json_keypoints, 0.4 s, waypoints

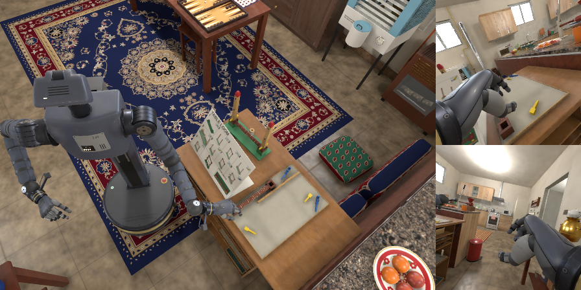R 318 -201 172, 41 71 -58, 69 18 71, 31, tips 15 15 124, 15 79 125, 7 44 74, -10 40 66, -21 39 60. L 447 590 148, 25 56 -79, 16 -83 -54, 15, tips 15 -26 124, 15 -68 126, 7 -43 74, -10 -40 66, -22 -39 60. Base. Camera 791 386 1499, -49 12 -87, 16 99 4
{"right": {"points": [269.6, -285.9, 241.2, 300.9, -205.6, 153.9, 336.0, -196.4, 190.0], "thumb": [15.1, 15.2, 124.0], "index": [15.3, 78.8, 124.9], "middle": [6.6, 43.9, 74.3], "ring": [-9.8, 40.4, 66.0], "little": [-21.5, 38.7, 59.8]}, "left": {"points": [417.6, 522.5, 243.1, 449.9, 575.5, 139.0, 444.5, 604.1, 157.6], "thumb": [15.3, -26.0, 124.0], "index": [14.8, -68.1, 125.5], "middle": [6.5, -43.1, 74.0], "ring": [-10.1, -40.1, 65.9], "little": [-21.6, -38.6, 59.6]}, "base": [0.0, 0.0, 0.000]}

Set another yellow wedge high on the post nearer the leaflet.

{"right": {"points": [269.6, -285.8, 240.9, 301.0, -205.4, 153.8, 335.9, -196.2, 189.6], "thumb": [15.1, 15.2, 124.1], "index": [15.4, 78.6, 124.9], "middle": [6.6, 43.9, 74.4], "ring": [-9.8, 40.4, 65.5], "little": [-21.3, 38.6, 59.8]}, "left": {"points": [444.6, 578.3, 214.9, 477.2, 615.5, 104.2, 459.5, 643.5, 113.8], "thumb": [15.4, -25.8, 124.0], "index": [15.5, -67.7, 124.8], "middle": [6.6, -43.2, 73.9], "ring": [-10.3, -40.4, 65.6], "little": [-21.4, -38.6, 59.6]}}
